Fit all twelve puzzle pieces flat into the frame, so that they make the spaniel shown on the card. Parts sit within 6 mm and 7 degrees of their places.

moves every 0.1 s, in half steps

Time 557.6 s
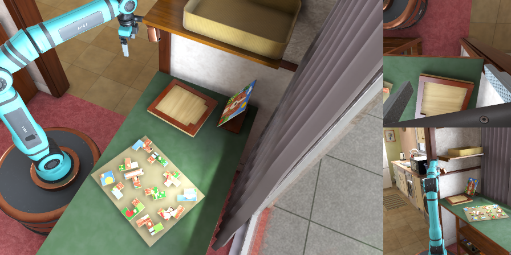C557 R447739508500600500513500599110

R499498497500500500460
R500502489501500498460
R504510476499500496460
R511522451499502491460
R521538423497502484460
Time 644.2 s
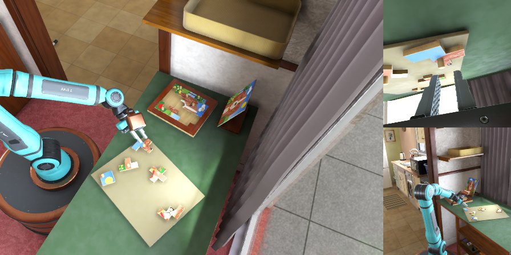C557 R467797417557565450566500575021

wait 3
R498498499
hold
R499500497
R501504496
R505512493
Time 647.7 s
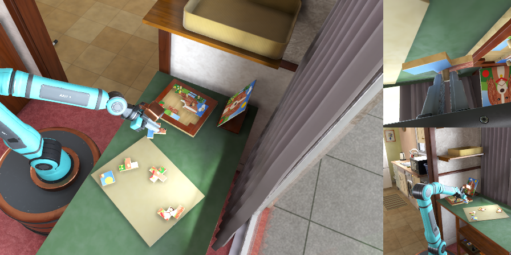C557 R485789430575566493510500600010

R544496543501456498500
R542496542501458498500
R542496542501460498500
R543498545500458500500
R547496548501456498500
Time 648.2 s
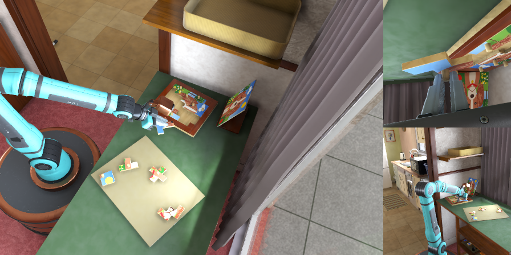C557 R494789438574566514481500598010

R550496551501452498500
R552496552501450498500
R551494554501448498500
R551494554501448498500
R551498554503448499500
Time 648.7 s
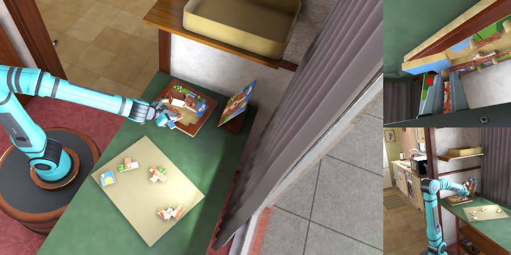C557 R504789449565566537450501587010

R550502551503450499500
R548510549503452499500
R543518545501454498500
R534526535500464500500
R525528526500474500500
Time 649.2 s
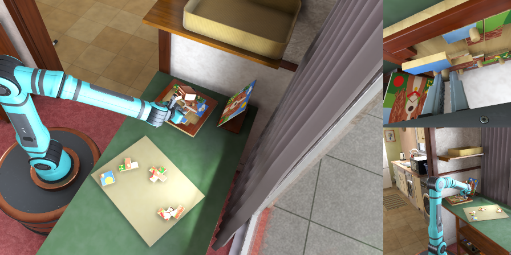C557 R513792458551566556425501567010

R514522515
hold
hold
hold
hold
R498500499500498500500
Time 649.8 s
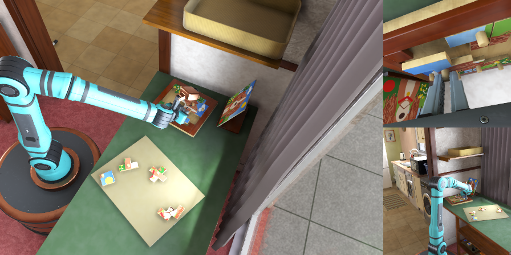C557 R515795460547566559421500562010

R497504501
R497508501502498501500
R497512501
R498512499
R498512499
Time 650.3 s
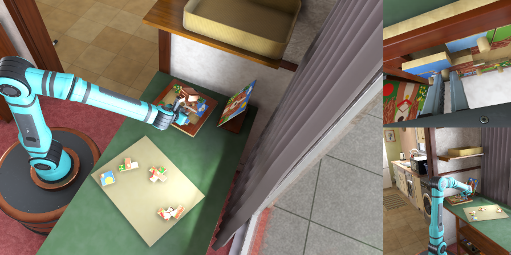C557 R515797460546565560421500561010

R498512499
R498510499
R498508499
R498506499
hold
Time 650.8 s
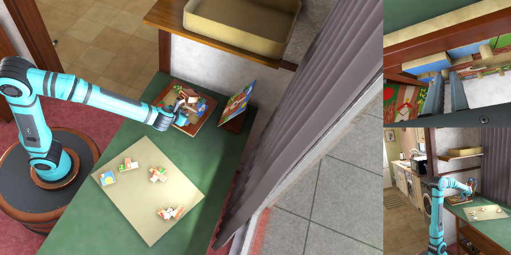C557 R515799460546565560421500561010

R498504499
R497504501
R497508501
R497508501
hold
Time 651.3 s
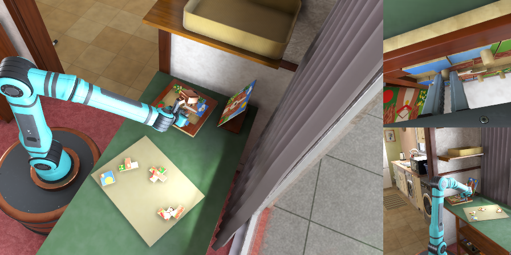C557 R515801460546565560421500561010

R498502499
hold
hold
R498498499500500500512
hold
hold
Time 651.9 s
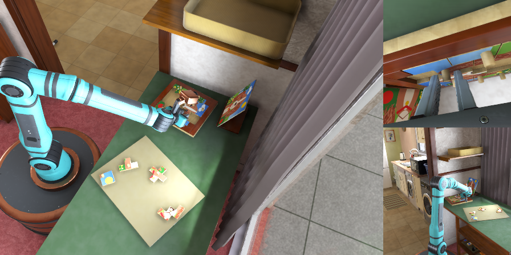C557 R515801460546565560421500561022

hold
R498494499
R497480497
R493462489
R488438473
R484428448500502500500
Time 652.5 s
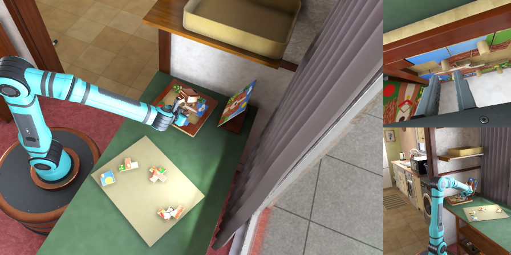C557 R514796458546565560421500561022

R482440413
R480462383500504500500
R480484366500504500500
R479494357501504498500
R479496357501504498500
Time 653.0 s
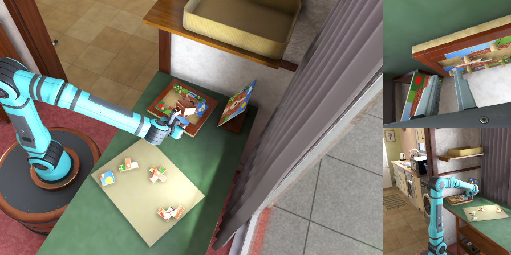C557 R511790435548565559422500563022

R477498354498504499500
R479498355498504499500
R479498355498506499500
R479498355
R479498355500506500500
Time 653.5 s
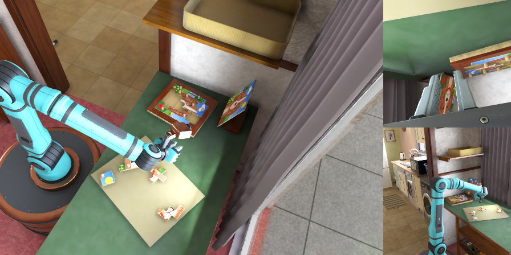C557 R507789406550564558424500565022

R479500355
R479500355499504502500
R479500355499504502500
R479498357498504499500
R479498357498504499500
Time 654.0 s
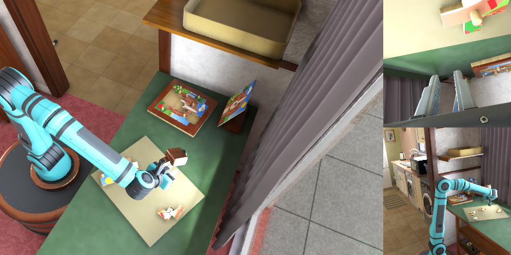C557 R503789377551564557426500567022

R480502357498504499500
R483510356500504500500
R488520360500504500500
R493532368500504500500
R498538385
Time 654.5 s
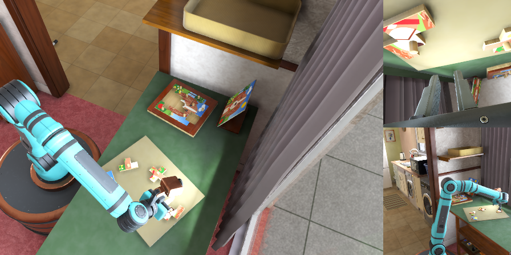C557 R500793350553564555428500569022

R502536411498504499500
R502528439
R501516466
hold
hold
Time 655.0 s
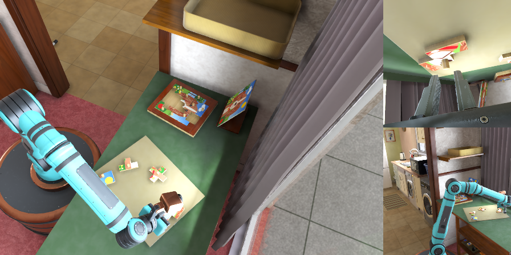C557 R501798339554564554429500570022

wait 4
R500498506
hold
hold
R499496504
hold
hold
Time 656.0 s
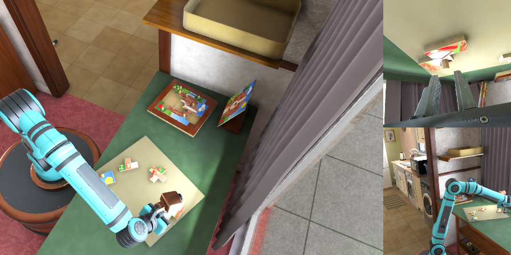C557 R501798340554564554429500570022

R501502504
R502508505
R505518510
R509524512501500503500
R508524513
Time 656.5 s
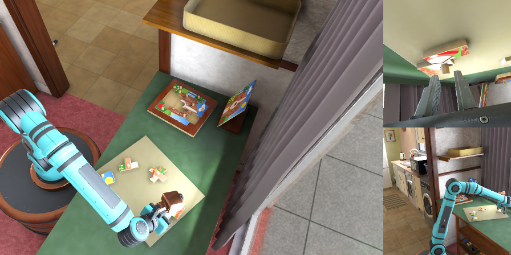C557 R502801341554565554429500570022

R507518511
R504510508
hold
hold
hold
hold
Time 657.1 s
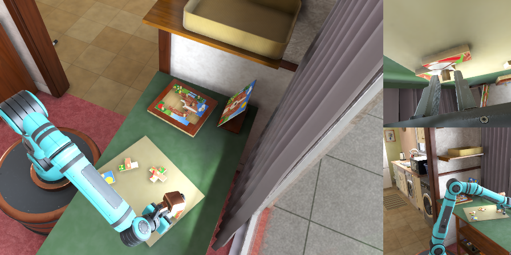C557 R503803342553565555429499570022

R497498501498500499478
hold
hold
hold
R499488502
R499474502500502500500
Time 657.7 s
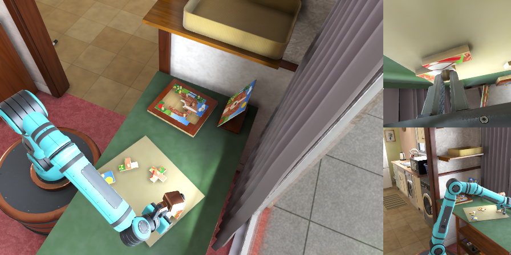C557 R503803342553565554429500570010

R499448508500506500500
R500420517500514500500
R502414543501524498500
R504428580501532498500
R505456612501540498500
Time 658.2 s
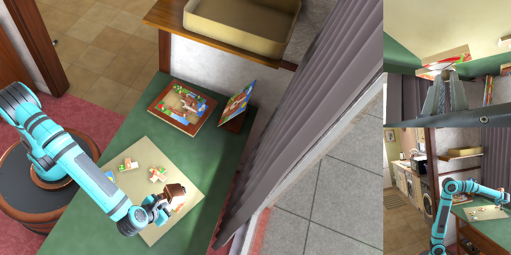C557 R503791347559565548437499578010

R507478632498542499500
R506490640498544499500
R505496642498544499500
R505498642501544498500
R505498642501544498500
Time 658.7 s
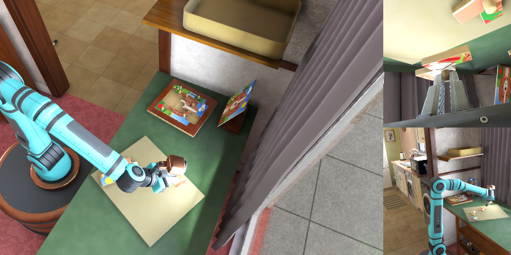C557 R505789374570565529462500593010

R504496639501542498500
R503496635500540500500
R503496624500538500500
R503496607500532500500
R504496591501528498500
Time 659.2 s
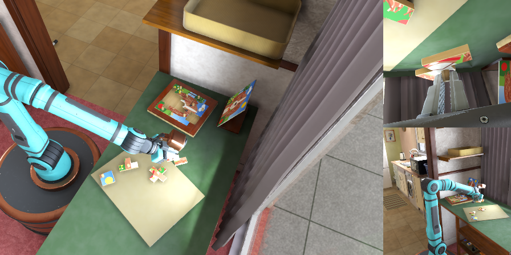C557 R506789399575565508489500599010

R504496580501524498500
R503496575501522498500
R503496571501520498500
R501496568501520498500
R502496566500520500500
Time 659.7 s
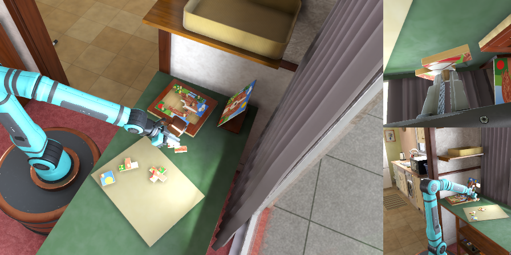C557 R507789414576565497504500600010

R502496566500520500500
R504496573500522500500
R504496580501526498500
R505496589501528498500
R506496604501532498500
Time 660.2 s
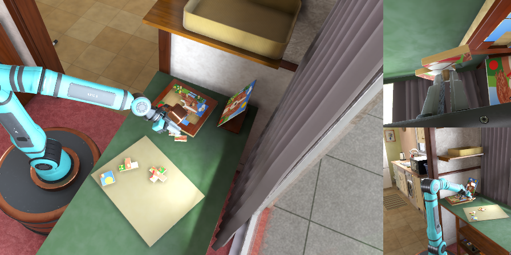C557 R508789429574565485520500598010

R505494618501538498500
R505496631501542498500
R506496638501544498500
R506496640500544500500
R506498640500542500500
